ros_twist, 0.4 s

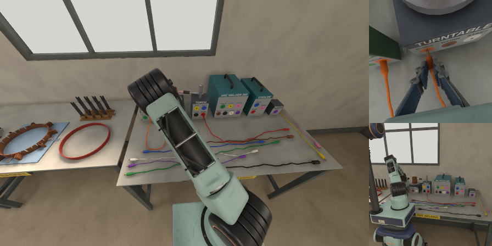R 665 219 842, 43 0 -90, 1 -100 0, 14. Base. Head -4 46. Camera 0 129 1481, 69 -5 -72, -7 -100 0

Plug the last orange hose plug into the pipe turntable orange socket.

twist: {linear: {x: 0.046, y: -0.002, z: 0.002}, angular: {x: -0.01, y: -0.03, z: 0.00}}
gripper: {position: 0.000}
cmd_vel: {linear: {x: -0.001, y: 0.000}, angular: {z: 0.001}}
head: {pan: 0.00, tilt: 0.00}
